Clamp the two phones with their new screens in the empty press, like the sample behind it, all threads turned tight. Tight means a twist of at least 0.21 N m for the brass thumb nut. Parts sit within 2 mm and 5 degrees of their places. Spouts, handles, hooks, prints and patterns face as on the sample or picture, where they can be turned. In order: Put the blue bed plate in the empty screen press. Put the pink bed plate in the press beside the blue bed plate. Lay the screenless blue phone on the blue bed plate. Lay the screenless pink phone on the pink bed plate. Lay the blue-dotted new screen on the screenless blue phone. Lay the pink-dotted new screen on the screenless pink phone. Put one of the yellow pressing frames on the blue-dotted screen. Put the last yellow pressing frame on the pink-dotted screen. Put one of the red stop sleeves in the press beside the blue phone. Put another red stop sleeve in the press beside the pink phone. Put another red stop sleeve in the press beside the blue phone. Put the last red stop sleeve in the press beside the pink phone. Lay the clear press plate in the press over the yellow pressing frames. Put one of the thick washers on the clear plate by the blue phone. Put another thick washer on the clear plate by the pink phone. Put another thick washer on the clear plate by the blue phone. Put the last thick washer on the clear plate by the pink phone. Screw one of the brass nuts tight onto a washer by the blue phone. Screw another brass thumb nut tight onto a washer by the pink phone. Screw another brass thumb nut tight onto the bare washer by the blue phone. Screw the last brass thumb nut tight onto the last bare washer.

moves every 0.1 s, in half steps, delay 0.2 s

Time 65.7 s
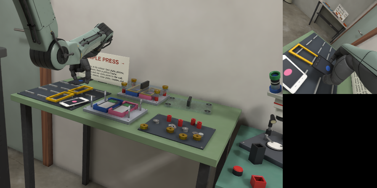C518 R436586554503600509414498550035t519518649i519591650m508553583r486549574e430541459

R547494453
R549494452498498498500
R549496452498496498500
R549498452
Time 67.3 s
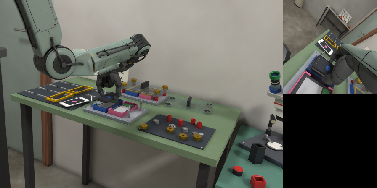C518 R472593520503600509411498546035t519518649i519591650m508553583r486549574e437543447

hold
hold
hold
hold
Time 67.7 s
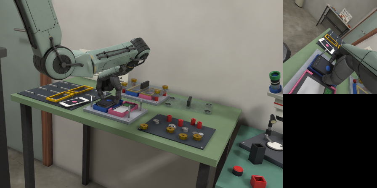C518 R472595520503600509411499546035t519518649i519591650m508553583r486549574e437544447

hold
R498504502498502500500
R498510502496504498500
R500512502
R500512500498500500500
R500510500
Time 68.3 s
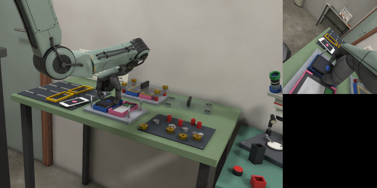C518 R472596520504600507412500547035t519518649i519591650m508553583r486549574e437544447

R500508500
R500506500
hold
hold
